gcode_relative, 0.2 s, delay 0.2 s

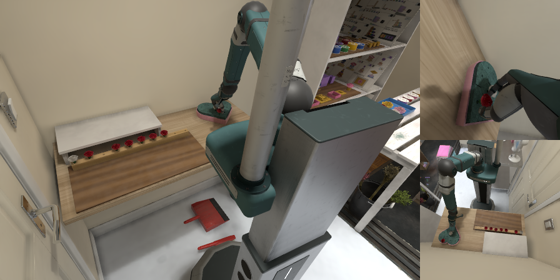R 650 -128 79, 8 -34 -94, 97 23 0, 16, tips 15 25 124, 16 69 125, 7 43 69. Base. Camera -331 417 734, 70 -36 -61, -41 -91 6

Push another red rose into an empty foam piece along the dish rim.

G91 G1 X0.3 Y-0.1 Z-1.2 A0.0 B0.0 C0.0 S0.8
